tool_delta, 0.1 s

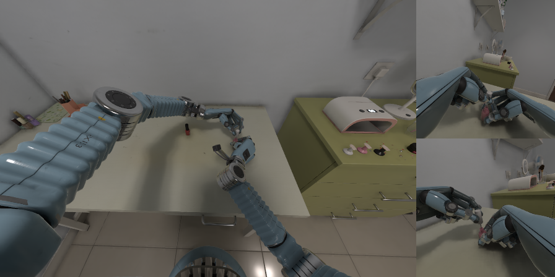R 129 487 416, -37 64 67, 83 -9 54, 0, tips 18 72 128, 17 107 127, 6 65 80, -10 64 58, -22 63 51. L 121 427 428, 41 66 -63, -88 11 -46, 0, tips 18 -78 126, 17 -103 127, 7 -68 81, -9 -65 58, -22 -63 51. Camera 510, 0 74 67, 100 0 0

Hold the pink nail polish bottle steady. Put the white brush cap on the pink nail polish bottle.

R499500501500500500501t499518493i503479495m501499495r500500500l501500500 L491501507500500500501t499484493i504521493m501501496r500500500l500500500
